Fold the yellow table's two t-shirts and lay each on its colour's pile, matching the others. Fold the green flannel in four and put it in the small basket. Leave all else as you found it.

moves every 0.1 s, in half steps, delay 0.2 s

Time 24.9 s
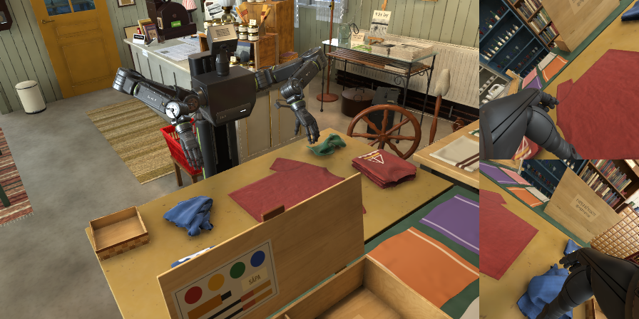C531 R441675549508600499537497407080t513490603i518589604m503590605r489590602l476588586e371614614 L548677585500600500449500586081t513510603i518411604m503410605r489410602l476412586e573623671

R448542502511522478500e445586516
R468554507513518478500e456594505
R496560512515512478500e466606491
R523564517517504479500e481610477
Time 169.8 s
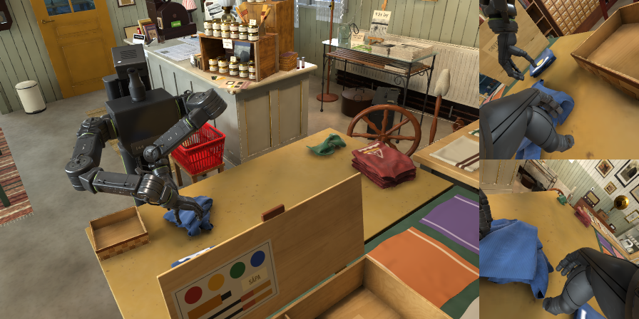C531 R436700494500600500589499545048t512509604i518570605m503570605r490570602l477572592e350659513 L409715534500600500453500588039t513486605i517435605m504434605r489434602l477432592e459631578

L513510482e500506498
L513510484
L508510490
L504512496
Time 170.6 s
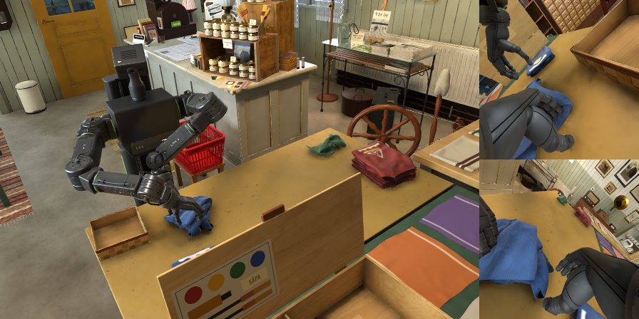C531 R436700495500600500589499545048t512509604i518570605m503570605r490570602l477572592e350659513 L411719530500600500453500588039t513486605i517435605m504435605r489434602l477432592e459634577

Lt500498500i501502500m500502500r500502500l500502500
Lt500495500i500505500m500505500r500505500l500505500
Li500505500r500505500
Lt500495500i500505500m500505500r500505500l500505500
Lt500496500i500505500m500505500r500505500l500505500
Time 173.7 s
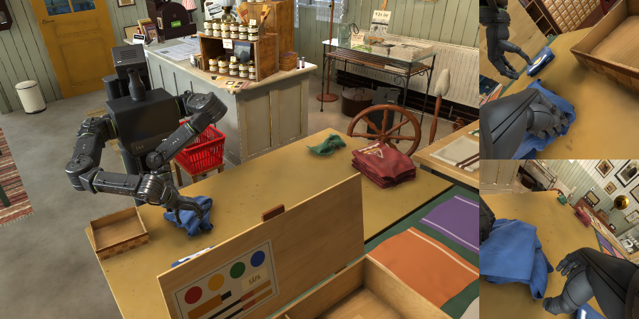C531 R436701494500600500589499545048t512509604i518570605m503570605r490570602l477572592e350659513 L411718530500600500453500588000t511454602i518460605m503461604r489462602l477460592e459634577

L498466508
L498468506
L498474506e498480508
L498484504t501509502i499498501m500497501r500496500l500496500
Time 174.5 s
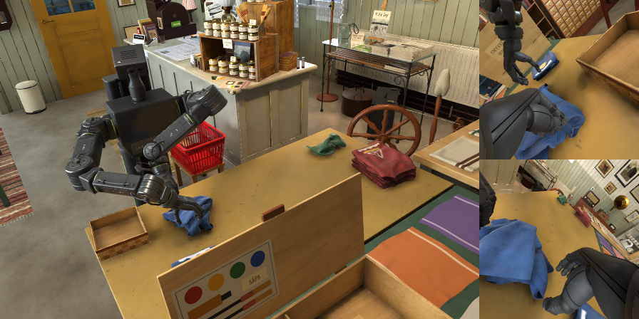C531 R436700495500600500589499545048t512509604i518570605m503570605r490570602l477572592e350659513 L410709532500600500453500588000t512457603i518458605m503460605r489459602l477457592e459627580

Lt500503500i501500500
Lt499506501i502499501
Lt498510502i502495502m499494502r500496501l499497501
Lt498522503i503484503m498485503r500487502l498487502
Lt497535502i503471503m497470502r499474501l499476501
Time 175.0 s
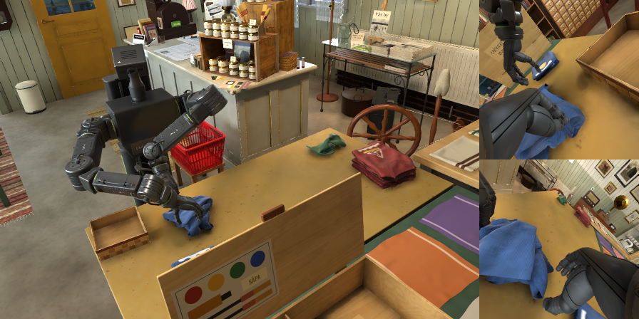C531 R436700495500600500589499545048t512509604i518570605m503570605r490570602l477572592e350659513 L410709532500600500453500588000t512457601i520459605m503460605r489458602l477456592e459627580

Lt499533500i501474501m500472500r500478500l500478499
Lt501519499i499483499m502483499r501487499l501486498
Li498492498m502492499r501491499l502491498
Li497497498m501497499l502496499
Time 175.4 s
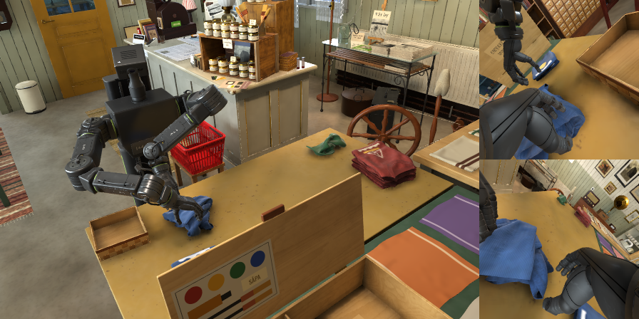C531 R436700494500600500589499545048t512509604i518570605m503570605r490570602l477572592e350659513 L410709532500600500453500588047t510491603i522432608m502431606r489433603l475432593e459627580

Ll501497499
Lt501500501
Li499500500l500499500
Lt501499501i499500500
hold
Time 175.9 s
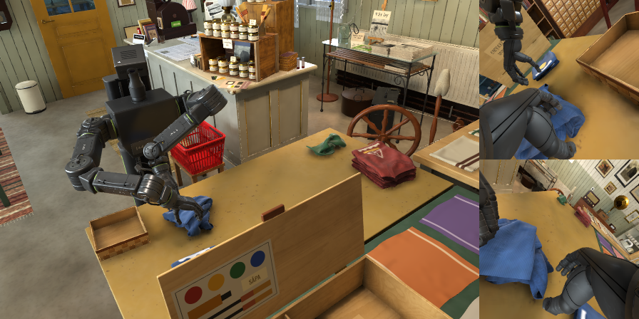C531 R436700494500600500589499545048t512509604i518570605m503570605r490570602l477572592e350659513 L410709532500600500453500588056t511495603i519427606m503427605r490426602l477426592e459627580

hold
L494500512
L487500522
L483500527e486496496
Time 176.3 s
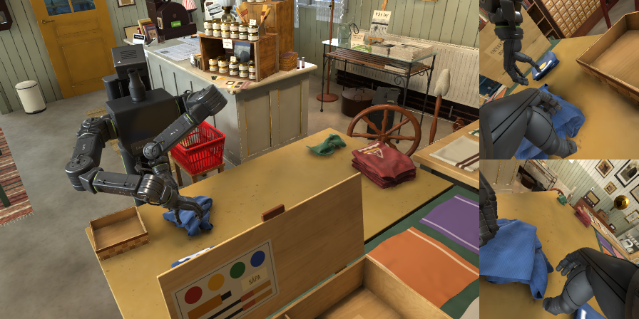C531 R436700494500600500589499545048t512509604i518570605m503570605r490570602l477572592e350659513 L410709532500600500453500588055t512494604i518427606m503427605r490426602l477425592e459627580

L483502527e480490495
L483504523e482490495
L485506522
L489512516
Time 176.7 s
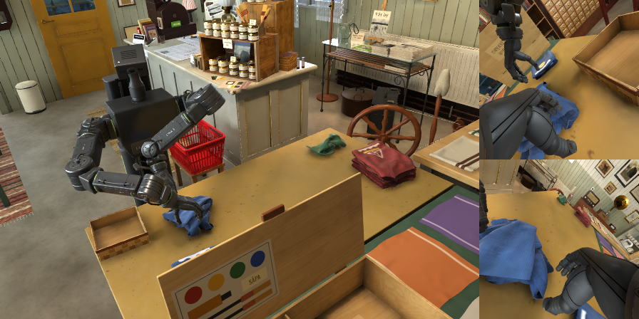C531 R436700495500600500589499545048t512509604i518570605m503570605r490570602l477572592e350659513 L408710536500600500453500588055t512494604i518427606m503427605r490426602l477425592e457626579

L496516510
L500524504
L502528498
L508526490
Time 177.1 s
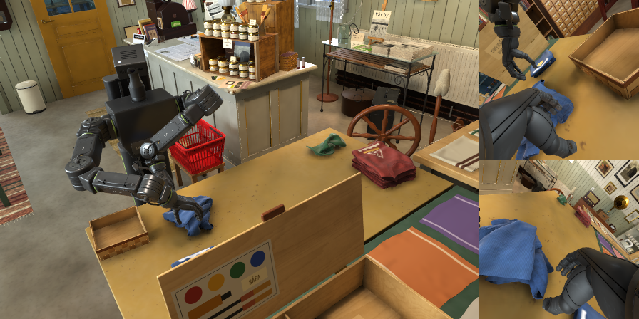C531 R436700494500600500589499545048t512509604i518570605m503570605r490570602l477572592e350659513 L406712538500600500453500588055t512494604i518427606m503427605r490426602l477425592e455626578

L513520482
L517512477
L517506475
L515504478
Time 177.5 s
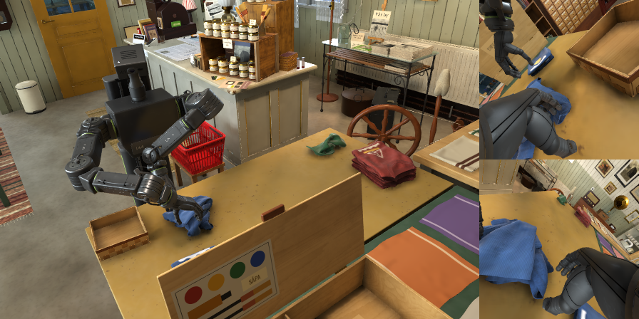C531 R436700494500600500589499545048t512509604i518570605m503570605r490570602l477572592e350659513 L407717536500600500453500588055t512494604i518427606m503427605r490426602l477425592e455630577

L513504484e502502500
L508510490
L504514496
L502512500
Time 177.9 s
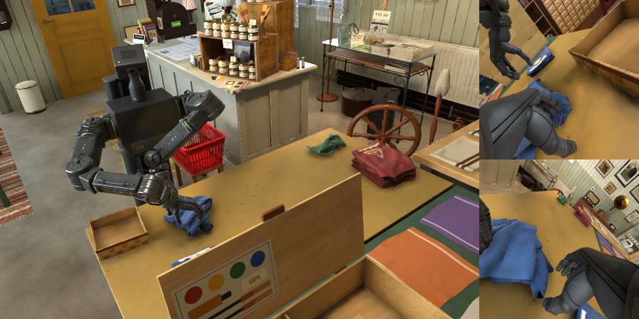C531 R436700494500600500589499545048t512509604i518570605m503570605r490570602l477572592e350659513 L410718532500600500453500588055t512494604i518427606m503427605r490426602l477425592e456631577

L500506502
hold
Li499500499
hold
hold
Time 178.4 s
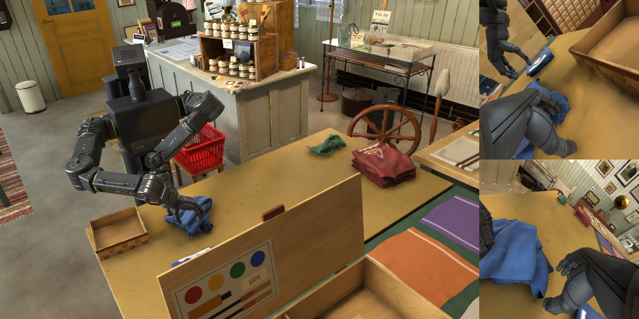C531 R436700495500600500589499545048t512509604i518570605m503570605r490570602l477572592e350659513 L410719531500600499453501588055t512494604i518427606m503427605r490426602l477425592e456632576

L502504500t500498500i500503500m500502500r500502500l500501500
L502502498t500495500i500506500m500505500r500504500l500504500
L502502498r500505500l500504500
L502502498t500495500i500506501m500504501r500505500l500504500
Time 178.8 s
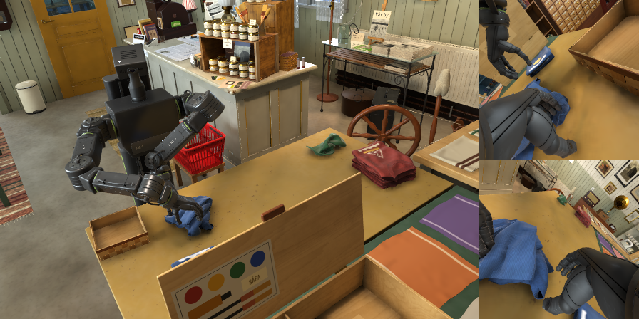C531 R436700495500600500589499545048t512509604i518570605m503570605r490570602l477572592e350659513 L410719531501600499453501588052t512493604i517429605m503429605r490428602l477426592e456632576

L502504498t500495500i500505501m500505501r500505500l500504500
L504504498i500505500r500505500l500504500
L504504498t500496500i500505500m500505500r500505500l500504500
L504504496t500496500i500506500m500505500r500505500l500504500
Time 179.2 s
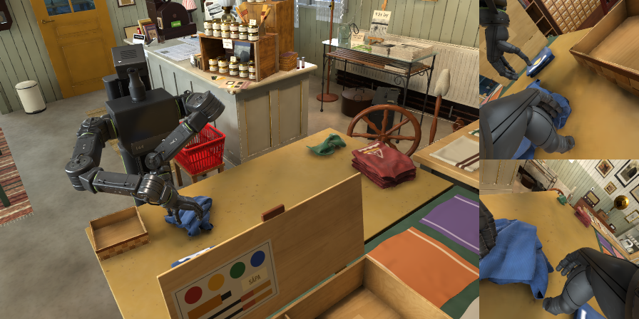C531 R436700495500600500589499545048t512509604i518570605m503570605r490570602l477572592e350659513 L411719530500600499453501588041t513487604i517434606m503434605r490434602l477432592e456632577

Lt500496500m500505500r500506500l500504500
L502504498t500496500i500506500m500505500r500506500l500504500
L502504498t500496500i500506500m500505500r500506500l500504500
L504504498t500496500i500506500m500505500r500506500l500504500
